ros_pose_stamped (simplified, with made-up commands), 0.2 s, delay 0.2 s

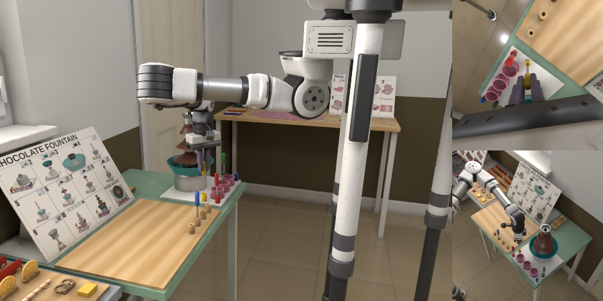R 572 -183 140, 0 0 -100, 68 74 0, 12. Base. Camera 176 947 562, 26 -92 -29, -96 -27 0
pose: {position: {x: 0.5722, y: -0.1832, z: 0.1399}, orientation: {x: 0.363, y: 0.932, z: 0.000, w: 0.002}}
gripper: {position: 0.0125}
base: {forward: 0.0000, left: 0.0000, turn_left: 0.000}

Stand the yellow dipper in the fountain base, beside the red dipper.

pose: {position: {x: 0.5727, y: -0.1829, z: 0.1230}, orientation: {x: 0.363, y: 0.932, z: -0.003, w: 0.001}}
gripper: {position: 0.0000}
